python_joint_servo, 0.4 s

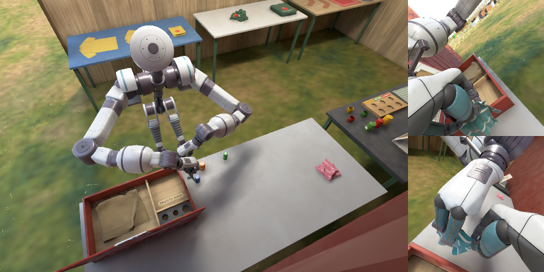R joints 106 40 -83 104 102 -62 -30, 660 -1 224, 0 -3 -100, 0 100 -3, 0, tips 22 51 151, 30 70 154, 6 67 153. L joints 80 41 -54 121 83 -72 -24, 580 0 225, 12 -7 -99, 1 100 -7, 0, tips 21 -50 152, 30 -70 154, 6 -70 154. Torso joints 470. Base. Camera 1276 -166 1369, -57 24 -78, 38 92 0
right.servo_j([1.859, 0.690, -1.449, 1.807, 1.776, -1.081, -0.523])
right.gripper.move(0.000)
right.move_thumb(0.022, 0.051, 0.151)
right.move_index(0.030, 0.070, 0.154)
right.move_middle(0.006, 0.067, 0.153)
left.servo_j([1.398, 0.709, -0.935, 2.106, 1.445, -1.262, -0.416])
left.gripper.move(0.000)
left.move_thumb(0.021, -0.050, 0.152)
left.move_index(0.030, -0.070, 0.154)
left.move_middle(0.006, -0.070, 0.154)
torso.move(0.470)
base.move(0.000, 0.000, 0.000)

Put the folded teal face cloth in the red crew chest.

right.servo_j([1.859, 0.689, -1.450, 1.807, 1.775, -1.081, -0.523])
right.move_thumb(0.023, 0.061, 0.148)
right.move_index(0.030, 0.062, 0.151)
right.move_middle(0.006, 0.066, 0.152)
left.servo_j([1.397, 0.710, -0.934, 2.106, 1.446, -1.262, -0.417])
left.move_thumb(0.023, -0.061, 0.148)
left.move_index(0.029, -0.061, 0.151)
left.move_middle(0.006, -0.066, 0.152)
base.move(0.000, -0.012, 0.001)
